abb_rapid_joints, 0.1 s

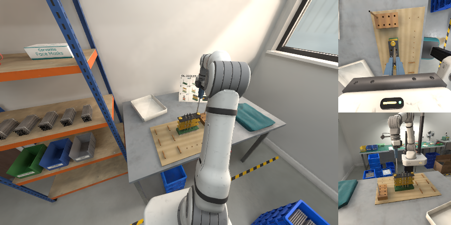R joints 22 27 77 0 76 -120, 600 -218 1155, 0 -1 -100, -99 -14 0, 7. Torso joints 518. Base. Camera 6 132 1559, 75 -17 -64, -22 -98 0
MoveAbsJ [21.8,26.7,76.9,-0.3,76.1,-120.0], vmax, fine, tool0;
g_MoveTo 7.3;
Set_torso [517.7];
Set_base [0.0,0.0,0.0];

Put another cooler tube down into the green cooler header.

MoveAbsJ [20.6,24.8,81.6,-0.1,73.6,-118.8], vmax, fine, tool0;
g_MoveTo 0.3;
Set_base [-0.1,0.0,0.0];
